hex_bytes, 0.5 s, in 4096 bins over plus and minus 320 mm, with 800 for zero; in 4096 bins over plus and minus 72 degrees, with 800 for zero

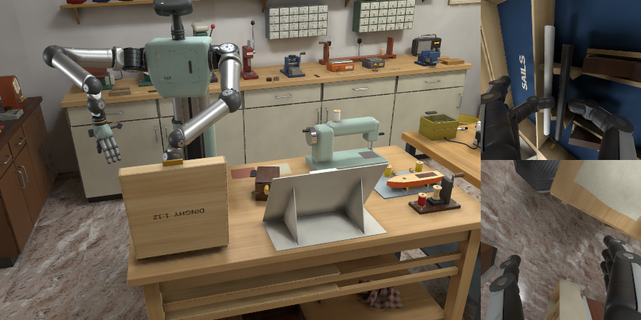R -634 725 1707, 1 100 -1, 66 -1 -75, 126, tips 0 -75 145, 23 74 147, 0 74 147, -23 74 147. L -276 864 1404, 12 82 -56, -17 57 80, 18, tips 0 20 128, 23 -82 143, 0 -16 131, -23 -91 139. Base. Camera 1675, -2 41 91, 100 4 0

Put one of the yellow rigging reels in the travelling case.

8008008008008008000008008008008008008008008008008008008007FE7476FF800800800DC28007F58078007A57C18008008008007CB7D1800800800
